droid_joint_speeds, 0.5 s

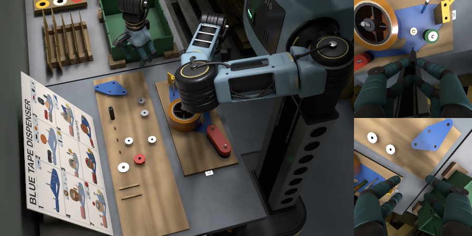R joints 92 61 -114 117 -100 70 -66, 404 -242 131, 0 0 -100, 55 -84 0, 43, tips 19 -29 131, 19 30 131, -19 29 131, -19 -29 131. L joints 79 -8 -109 108 -106 78 15, 209 -101 115, 0 0 -100, -26 -97 0, 8, tips 19 12 130, 19 -13 130, -19 -7 131, -19 4 130. Torso joints 831. Base. Camera 525 728 1063, -15 -59 -79, -97 26 -1

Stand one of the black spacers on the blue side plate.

[0.00, 0.00, 0.00, 0.00, 0.00, 0.00, 0.00, 0.62, 0.000, 0.000, 0.000, 0.000, 0.000, 0.000, 0.000, 0.000, 0.000, 0.000, 0.000, 0.000, -0.13, -0.04, -0.18, -0.15, -0.14, -0.14, -0.03, 1.00, 0.000, 0.000, 0.000, 0.000, 0.000, 0.000, 0.000, 0.000, 0.000, 0.000, 0.000, 0.000, 0.000, 0.000, 0.000, 0.000]
